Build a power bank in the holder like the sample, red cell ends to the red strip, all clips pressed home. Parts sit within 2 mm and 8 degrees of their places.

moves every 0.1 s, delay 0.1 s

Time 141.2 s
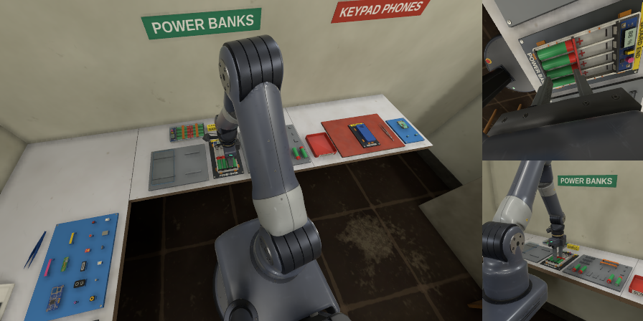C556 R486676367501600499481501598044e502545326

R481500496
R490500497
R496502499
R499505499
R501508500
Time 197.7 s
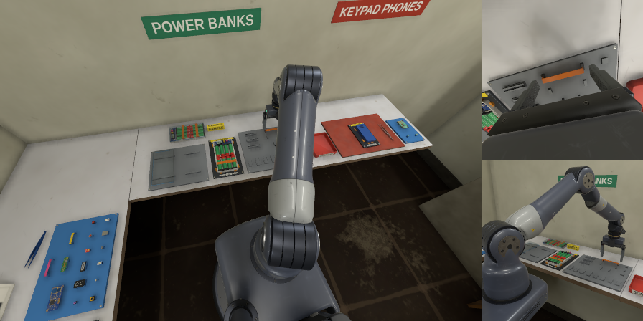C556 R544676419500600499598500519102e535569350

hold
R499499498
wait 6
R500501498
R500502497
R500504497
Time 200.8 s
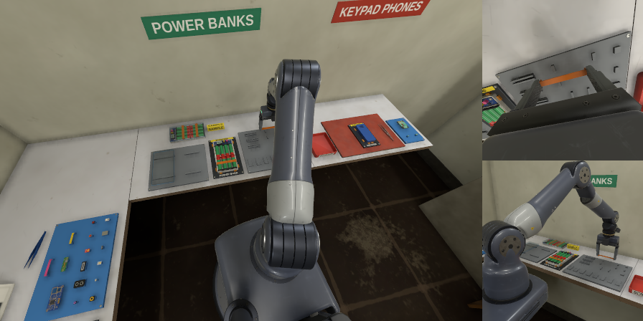C556 R533674412500600499598500518091e529562347

R448499470
R446499469500499500500
R447499469
R447499469
R447499470
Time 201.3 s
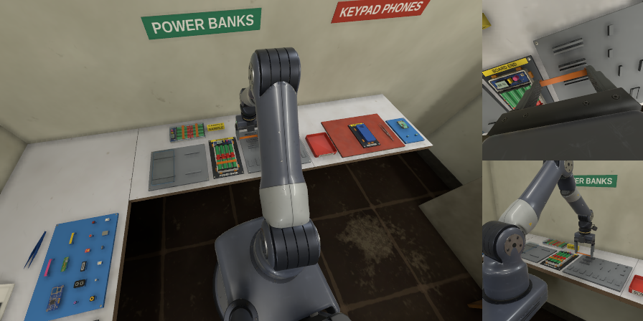C556 R504674397501600499598499519091e514554339

R448499470
R453500473
R466502480
R478503487
R489502493
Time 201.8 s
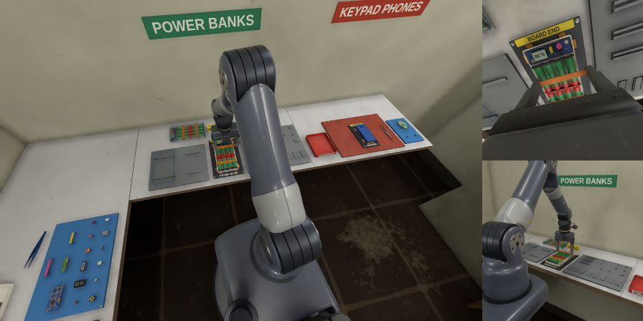C556 R482675385501600499598499519091e502551334

R497501497
R500500499
hold
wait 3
R502500500
hold
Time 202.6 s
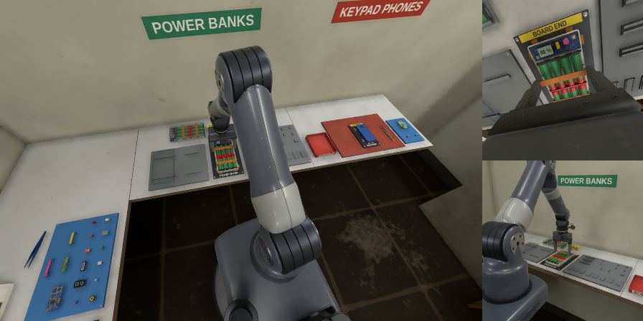C556 R481675384501600499598499519091e501552334

hold
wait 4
R501502499
R500504500
R500505500
R500504500
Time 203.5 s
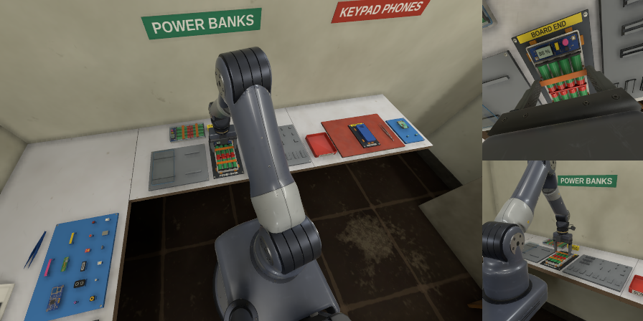C556 R481677384501600499598499519091e501553334

R501502500
R501501499
hold
R501500499
R501500498
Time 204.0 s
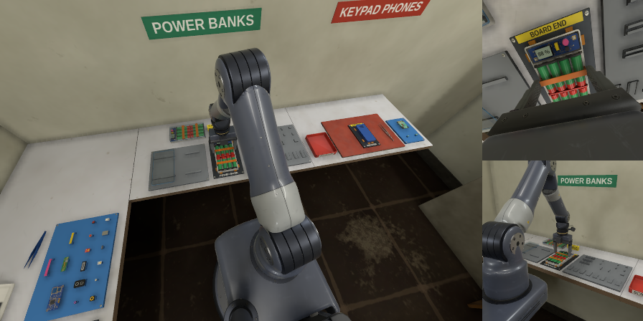C556 R481678384501600499598500519091e500553335

hold
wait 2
R501500500
R501501500
hold
hold
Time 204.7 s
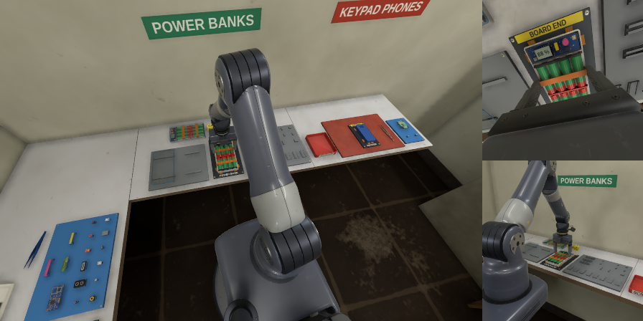C556 R481679384501600499598500519091e500554335

R501503500
R501505499
R501508499
R501512499
R501514499
R501515500
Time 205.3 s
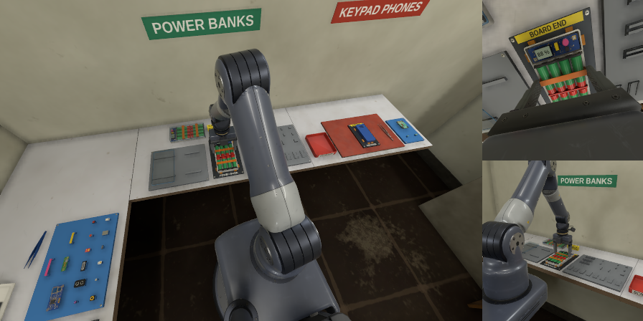C556 R481679385500600499598500519091e500554336

hold
hold
R501511499
R501506499
R501502499
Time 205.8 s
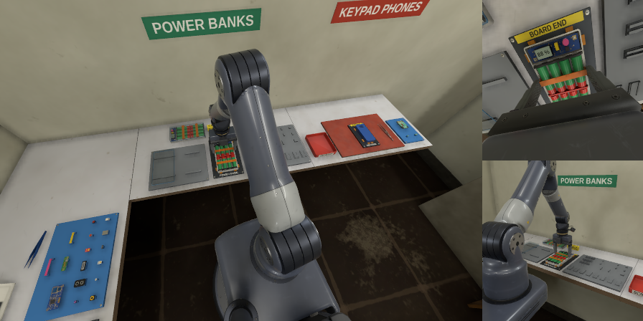C556 R481679384501600499598500519091e500554336

R501498499
hold
R501497500
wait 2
R501497500500500500510
R501497500500500500507
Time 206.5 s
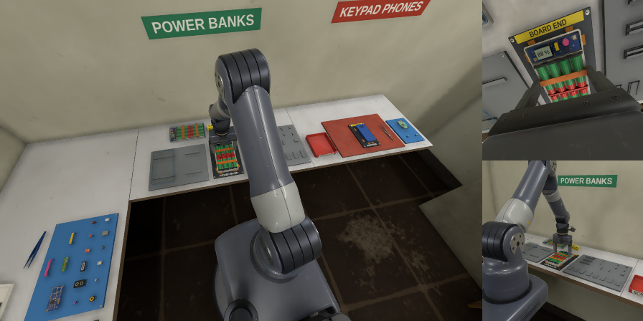C556 R481679384501600499598500519091e500554335

R501498499
hold
R501498499
R501493499
R497488498
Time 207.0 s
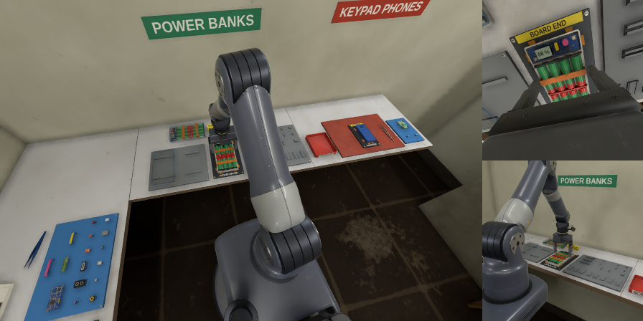C556 R481677384501600499598500519098e501553334

R491485496
R479487490500500500512
R464492484
R450497480
R441500476
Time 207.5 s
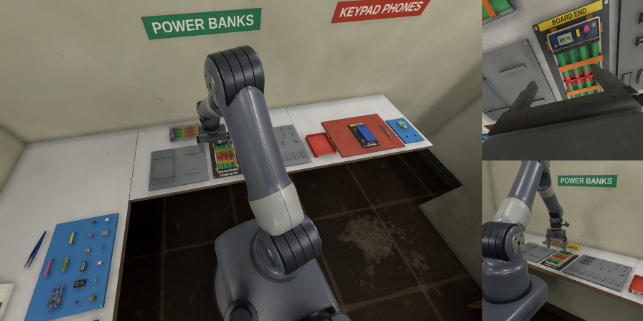C556 R466672378501600499598499519110e493551329

R436500474
R436499474
R438499474
R438499475
R443500477
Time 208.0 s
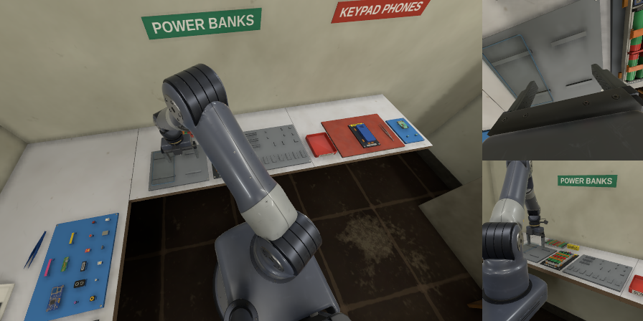C556 R430672365501600499598499519110e475557321

R452500480
R466499485
R481498492
R493499497
hold
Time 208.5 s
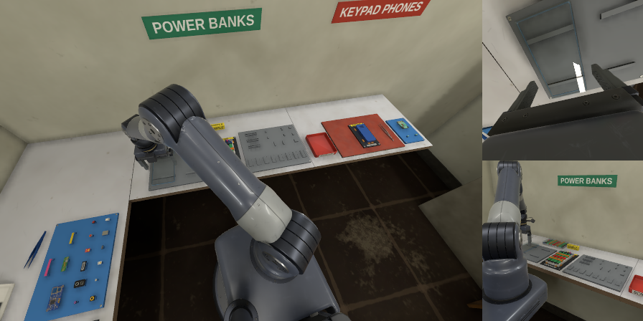C556 R414672359501600499598499519110e467562317

hold
R501499500
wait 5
R501501501
R500503503
R500506504
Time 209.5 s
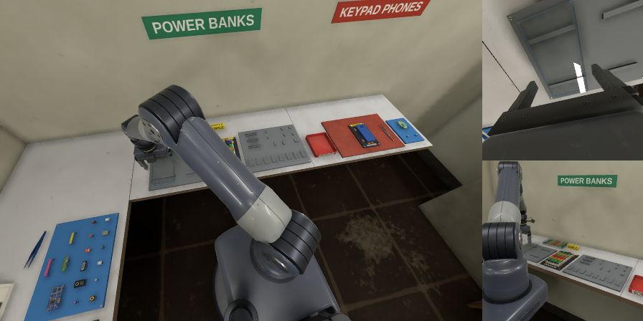C556 R413673359501600499598499519110e466563318

R500509504
R500510502
R501509500
R501508499
R501507499
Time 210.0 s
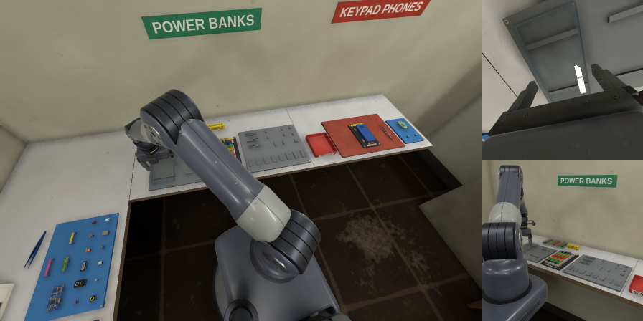C556 R413678360501600499598499519110e465567319

R501505500
R501502500
R501501500
R501500499500500501476
hold
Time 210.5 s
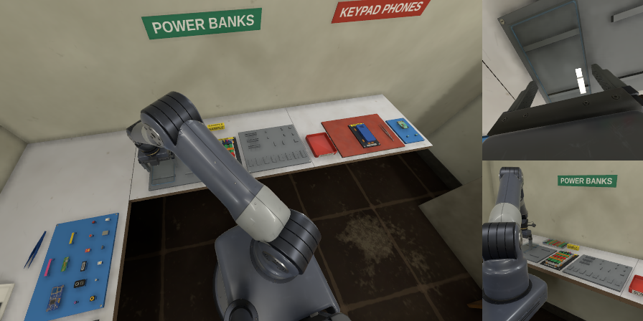C556 R413680360500600499598500519106e465568320

hold
hold
hold
R501495500
R502490500
R507481501
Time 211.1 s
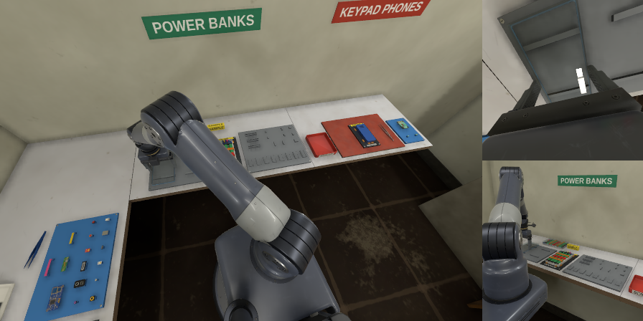C556 R413679361500600499598500519095e465566320

R516474503
R532475507
R547482511500500501500
R559490513
R565496514500500501500
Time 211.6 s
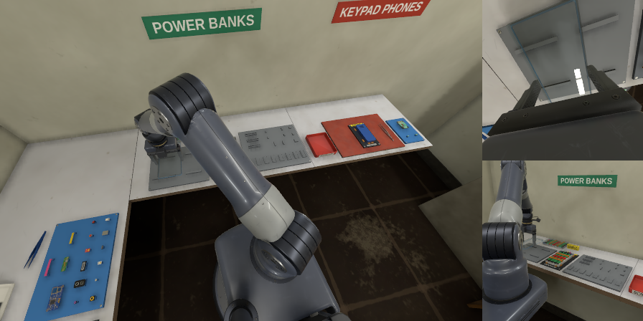C556 R429669364499600499598501519095e478553320

R568499515
R566499515500500501500
R566499516
R566499515499500501500
R557499513
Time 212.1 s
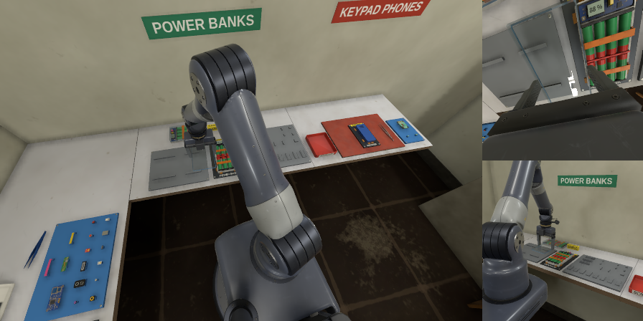C556 R466668372496600499598504519095e498545325

R545500510
R528500507500500500500
R514499503
R506499501
hold
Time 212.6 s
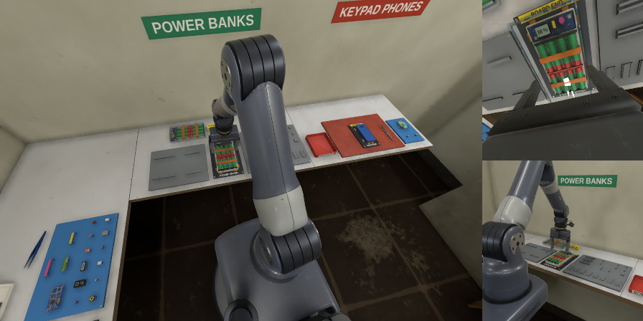C556 R483668376495600498598505519095e505544327

hold
hold
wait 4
R501503499
R501508499
R500512499
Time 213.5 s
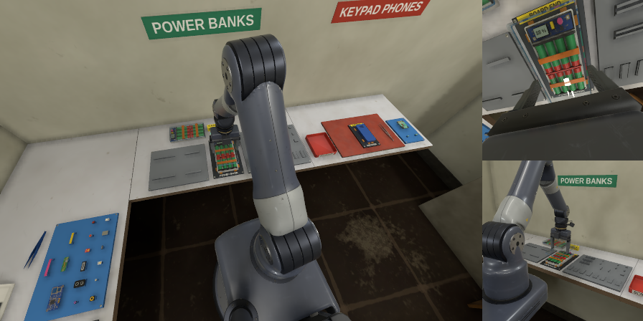C556 R483669376496600498598505519095e505545328

R500513499
R500511499
R501508499
R501506499
R500504499
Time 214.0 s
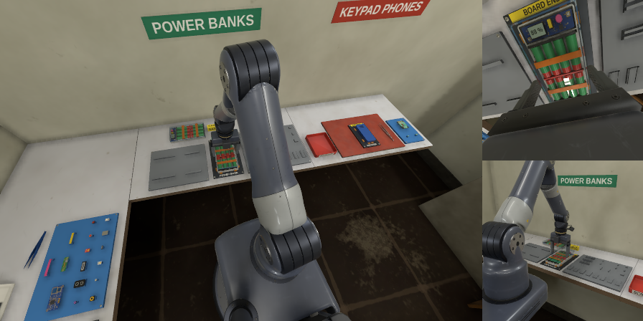C556 R483676376496600498598505519095e503548331

R499502499
R498501499500500499500
R499500500501500497500
R500501500501500496500
R501502499501500497500
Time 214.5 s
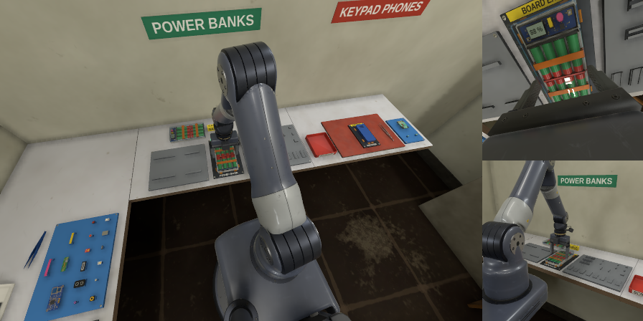C556 R482677376499600498598502519095e501549331

R502503499500499498500
R502503499
R501503500500499500500
R501503500501501500500
R501503500501504499500
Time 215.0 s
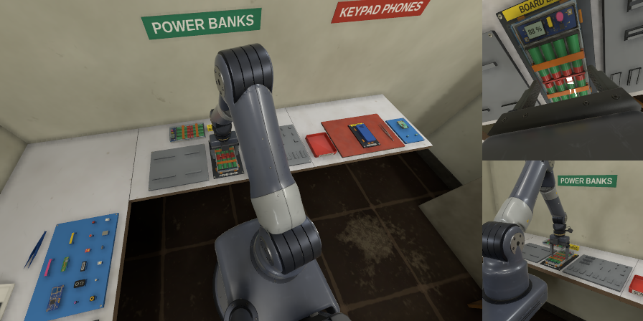C556 R482678376500600498598500520095e501550332

R501503500501501499500
R501502500501497499500
R501501499500498499500
R501501499500501500500
hold
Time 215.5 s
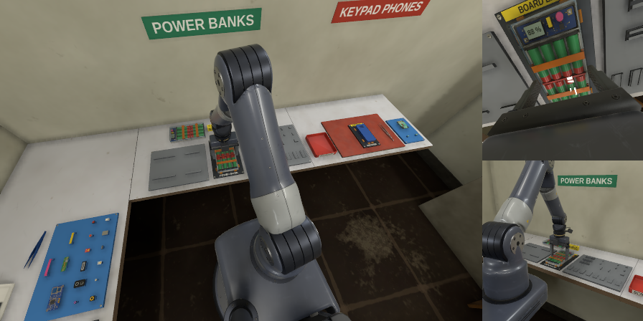C556 R482679376501600499598499519095e501550332

R501502499
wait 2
R501503499
R501506499
R501509499
R501512499
R501514499
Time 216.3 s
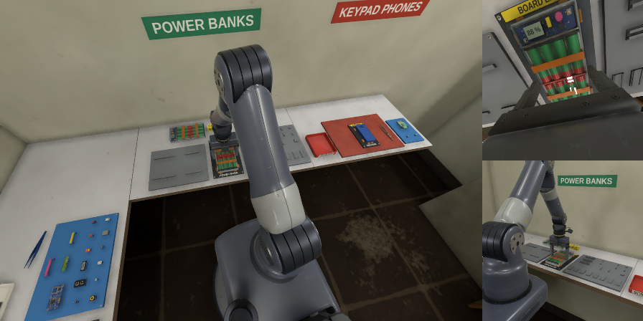C556 R482679376500600499598500518095e500551333

R501515500
hold
R501514500
R501511500
R501507499
R501502499
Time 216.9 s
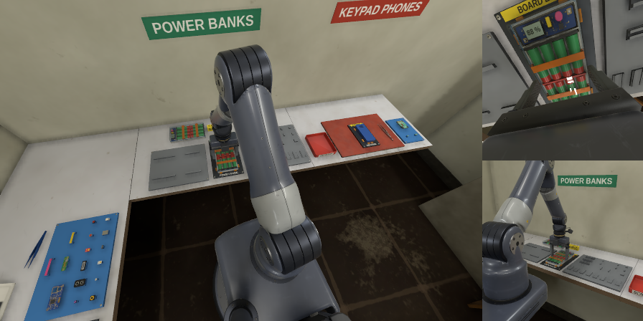C556 R482679377500600499598500518095e500551333

R501499499
R501498500
hold
hold
R501498500500500499515
hold
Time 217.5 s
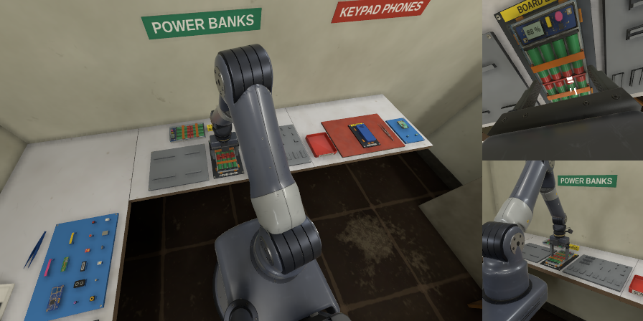C556 R482679376500600499598500518099e501550332

R501498499
hold
R501498499
R501494499
R500486499
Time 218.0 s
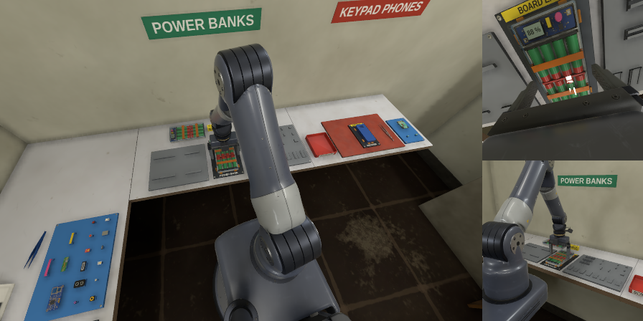C556 R483678376501600499598499518110e501550331

R500477499
R501468499
R502463498
R502466497
R501476495501500501500
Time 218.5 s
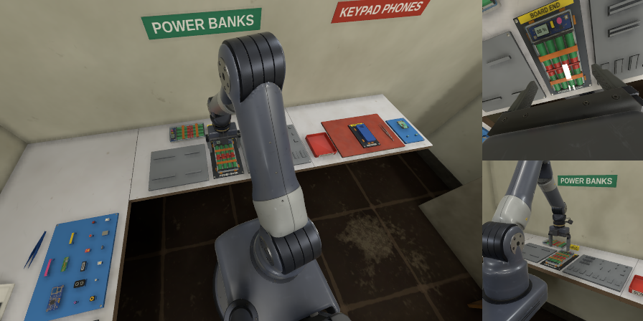C556 R483661376501600499598499518110e505541322

R501486496
R501494497
R501498498
hold
hold
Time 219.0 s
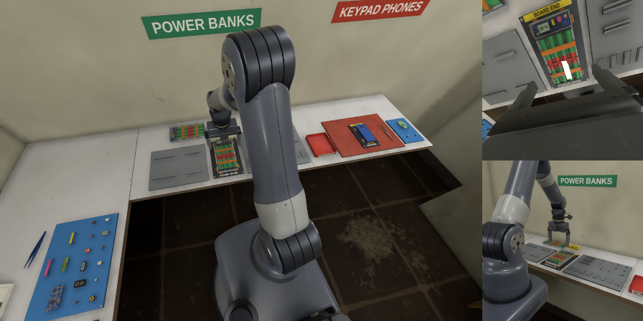C556 R483657374500600500598500518110e506538319

hold
hold
hold
hold
hold
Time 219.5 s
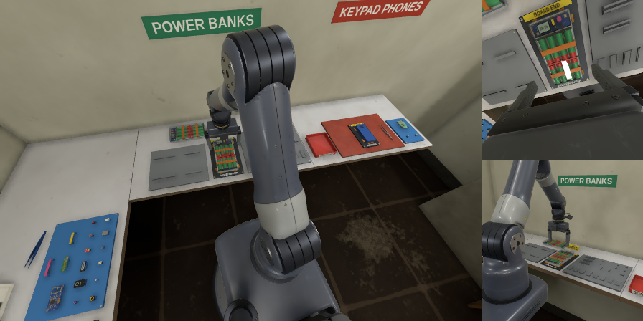C556 R483657374500600499598500518110e506538319

hold
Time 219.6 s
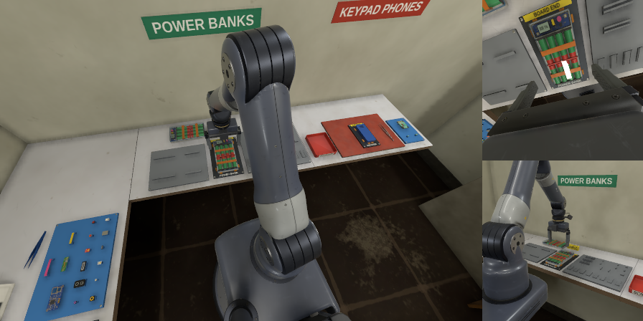C556 R483658374500600499598500518110e506538319

hold
hold
hold
hold
hold
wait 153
done
